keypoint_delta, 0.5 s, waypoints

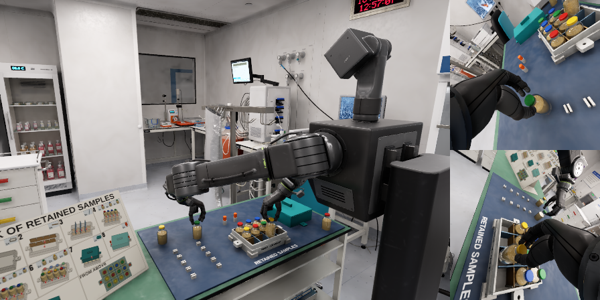R 188 493 945, 0 100 0, -100 0 -4, 18, tips 13 23 105, 20 53 105, 5 54 105, -8 34 52, -18 33 47. L -115 527 990, 0 100 0, -68 0 -74, 29, tips 13 -18 104, 20 -60 106, 5 -60 105, -8 -34 55, -18 -33 50. Base. Camera 1515, 0 22 98, 100 -1 0

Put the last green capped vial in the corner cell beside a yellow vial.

R501505500484501499514500500t500505499i500497499m500498499r500500500l500500501 L500503499502500504496500498t500500500i500500500m500500500r500499500l500500500 B500500500
